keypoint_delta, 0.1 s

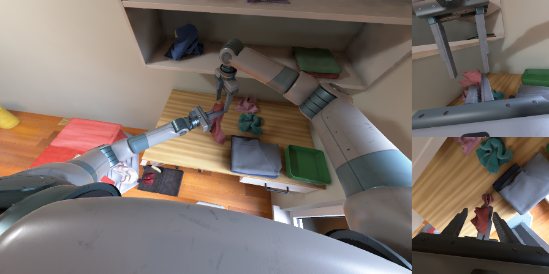R 85 514 525, -3 100 6, 47 7 -88, 72. L 102 548 512, 88 3 47, 46 10 -88, 5. Base. Head 10 58. Camera 1643, 0 85 53, 100 0 0

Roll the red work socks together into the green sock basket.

R500500499507501489494499513 L500500500502500496498499504
